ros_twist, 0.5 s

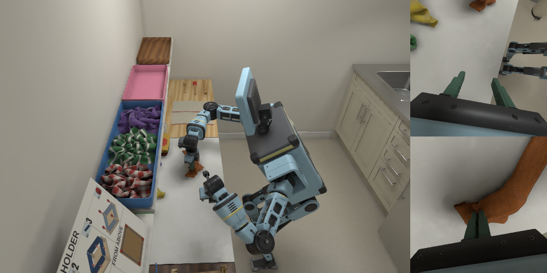R 513 -102 43, -2 1 -100, -43 -90 0, 4. L 430 271 191, 3 -42 -91, -100 -8 0, 60. Base. Camera 518 1239 1348, -5 -78 -62, -100 5 2

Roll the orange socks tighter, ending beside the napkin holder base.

right_twist: {linear: {x: 0.008, y: 0.020, z: 0.004}, angular: {x: -0.01, y: -0.02, z: 0.02}}
right_gripper: {position: 0.005}
left_twist: {linear: {x: 0.000, y: 0.000, z: 0.000}, angular: {x: 0.00, y: 0.00, z: 0.00}}
left_gripper: {position: 0.060}
cmd_vel: {linear: {x: 0.000, y: 0.000}, angular: {z: 0.000}}
